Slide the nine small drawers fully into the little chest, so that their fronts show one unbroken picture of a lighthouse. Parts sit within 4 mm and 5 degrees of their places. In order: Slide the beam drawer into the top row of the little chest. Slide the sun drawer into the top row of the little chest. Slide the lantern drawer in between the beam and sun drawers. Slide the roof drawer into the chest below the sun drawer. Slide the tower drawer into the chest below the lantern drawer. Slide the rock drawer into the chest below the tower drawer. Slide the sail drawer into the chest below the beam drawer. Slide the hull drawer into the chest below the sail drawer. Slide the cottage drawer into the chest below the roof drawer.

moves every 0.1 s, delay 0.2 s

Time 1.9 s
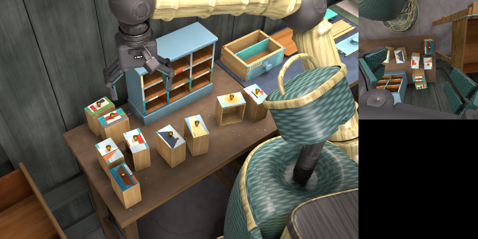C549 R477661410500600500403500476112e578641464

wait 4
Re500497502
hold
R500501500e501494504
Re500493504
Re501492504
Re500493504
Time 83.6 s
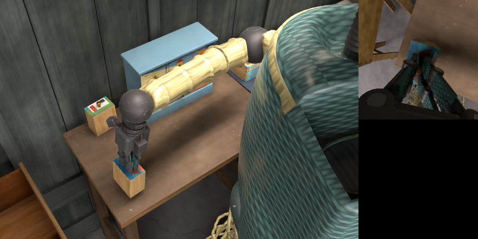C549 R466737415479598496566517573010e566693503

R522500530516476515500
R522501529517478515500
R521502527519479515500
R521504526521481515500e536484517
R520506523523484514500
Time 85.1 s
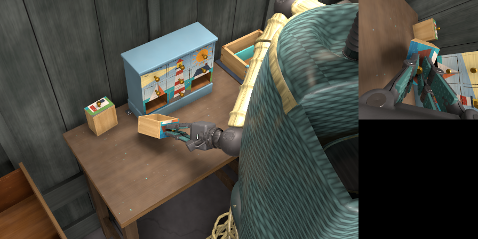C549 R497749451425534557503416554010e584679517

R505510509525512493500e500544483
R503508508520510494500e516549485
R501505506514508495500e524545488
R501503504508505497500e524535491
R500501502504502499500e514519495
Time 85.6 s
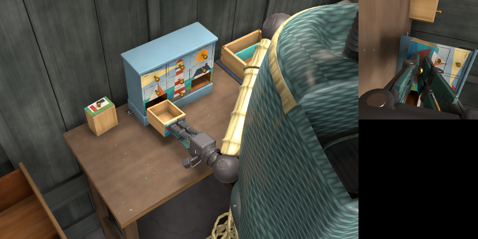C549 R500754457439510579498401511010e586701509

hold
hold
hold
R498499502501500501500e504502500
R496498504502499502500e508505500
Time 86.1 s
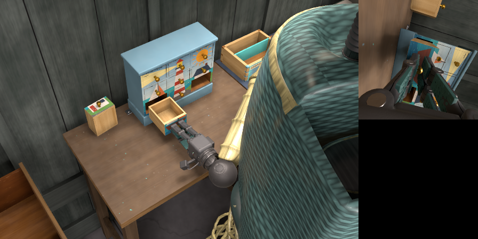C549 R500755457442507581497400506010e589706507

R496499504502499501500e510506500
R497500503e510508499
R498500503e511508499
R498500504e511508499
R496500507e511507499
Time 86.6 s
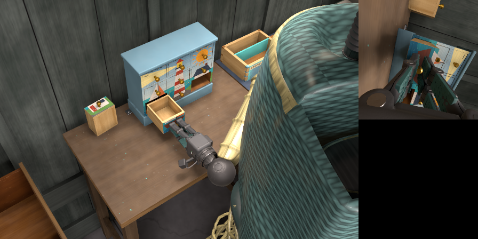C549 R498754459441504581498400504010e594709507

R493500509e512507499
R491499511e515509498
R491499513e518511497
R491500514e512506499
R489500516
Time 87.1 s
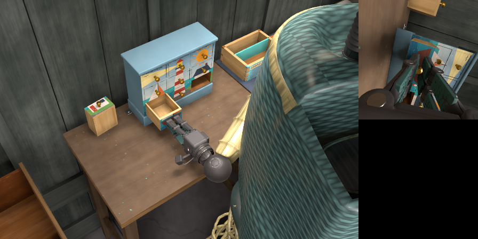C549 R495754464441504581498400504010e602714506

R484500522
R481500526
R481500526
R483499524
R488499518
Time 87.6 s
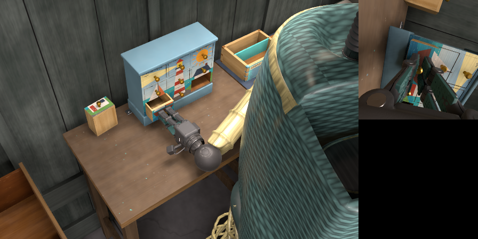C549 R487754475441504581498400503010e602711508

R493500511
R497500505
hold
hold
R498500501500500500523
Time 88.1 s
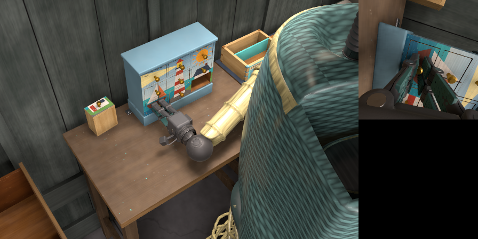C549 R483754482441504581498400504010e601709509

hold
hold
R499499501
hold
hold
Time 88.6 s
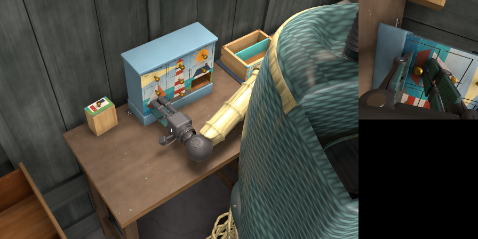C549 R482754482441504581498400504033e601709509

R505500493
R508499485498499499500
R502493474492497495500
R492486468485495489500e497497501
R481481468480493485500
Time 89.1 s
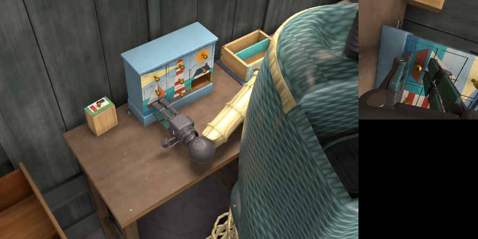C549 R484753476440510579495401509033e601709509

R474480473477493484500
R469480480477494483500
R466481485477495483500
R463483493477496482500e474487498
R460486500478497481500e470487496
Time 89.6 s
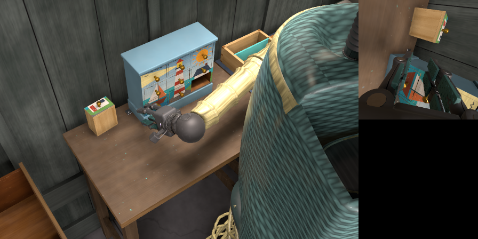C549 R470743463442556559464418544033e592703510

R458488510478498481500e467486494
R457490516479499481500e465485492
R456490522479499481500e461484489
R457492523479500482500e457484485
R461492522481500484500e457485482
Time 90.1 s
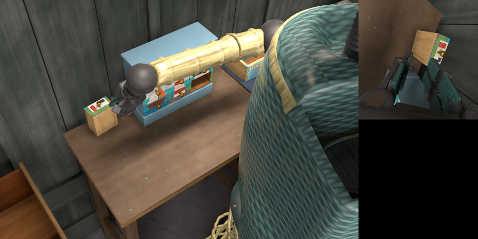C549 R447736469468591527439459568033e573695506

R467492519484500486500e459485480
R478495513490501490500
R487497507494501494500
R495499503
hold
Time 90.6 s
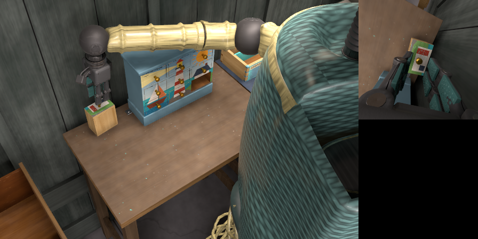C549 R431733477491600502434493575033e554688497

hold
hold
R500511500500499500500
R499521500
R499524500
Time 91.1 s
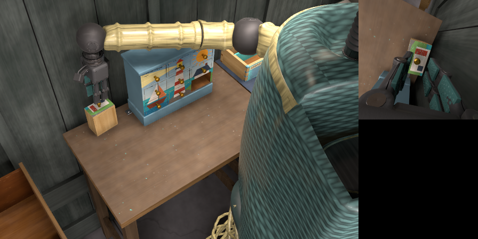C549 R431735478491600501434493575033e554689496

R500520500
R500514500
R500508500
R500504500
hold
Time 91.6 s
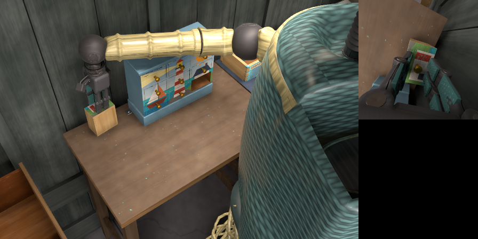C549 R430744478491600501434493574033e554692495

hold
R501500500500500500467
hold
hold
hold
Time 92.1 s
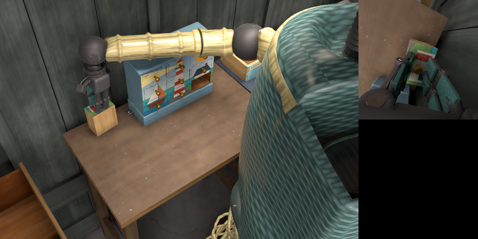C549 R431745478491600501434493574011e555692495

hold
hold
R503491499501500500500
R508484496502499502500e508500507
R521483486504497507500
R535487475507496512500
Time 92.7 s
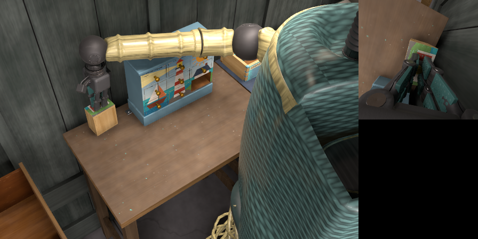C549 R431742477491600502434492574010e556692496

R545491469509495516500e552516524
R550497465509495517500e555521520
R551502465510495517500e555522515
R552504467510495517500e554521511
R554505470510496517500e554520508
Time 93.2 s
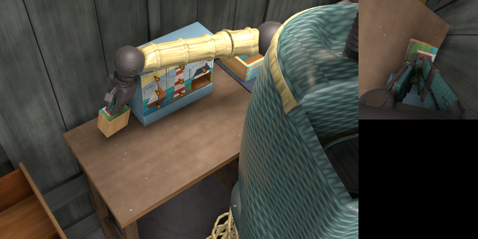C549 R453737463464592516434463566010e583701508

R557507475511498517500e555521505
R558508481512499516500e557521502
R559509488512500515500e559520499
R559510497513502514500e561518497
R559512506515504513500e563516494
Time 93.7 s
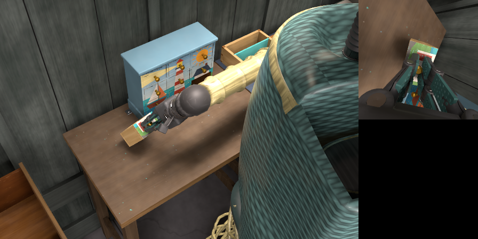C549 R483740449437571531448431551010e614712510

R556512516516507513500e562512492
R554512524517509512500e563509490
R551512532518510512500e561506488
R548512538518511512500e557502487
R544513543518512512500e552500487
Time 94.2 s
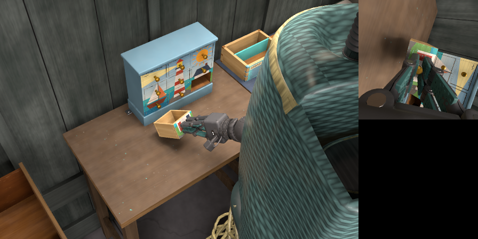C549 R514746456427542554473409532010e648718506

R541513547518512511500e545498488
R535513546516511510500e535497490
R529513541514509509500e525498492
R519509531510507506500e514499495
R511506519506504503500e507500496
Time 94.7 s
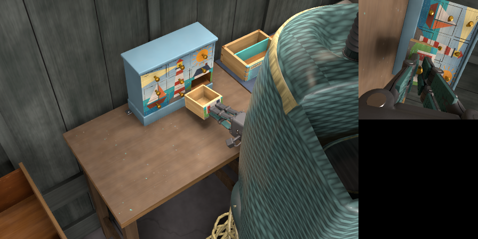C549 R536752479435506576497400506010e671716500

R504503509503502501500
R501501503
hold
hold
R497499503
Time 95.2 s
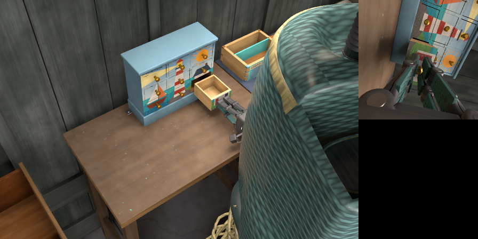C549 R541755486439497579501400497010e673716499

R495498505501500501500
R494498506
R495499506
R494499508
R493500509
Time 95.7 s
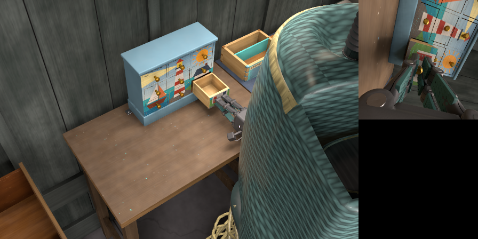C549 R539754489439496579502400497010e672716500

R492500512
R491500513
R489500514
R487500516
R484499521
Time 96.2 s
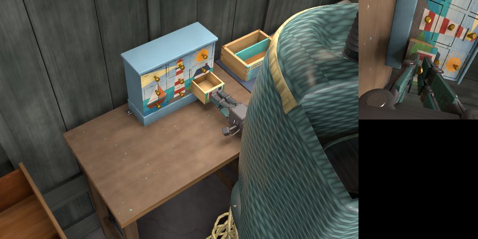C549 R534754495439496579502400497010e668714503

R482499526e491495507
R482500527
R483500524
R487499517
R492499510
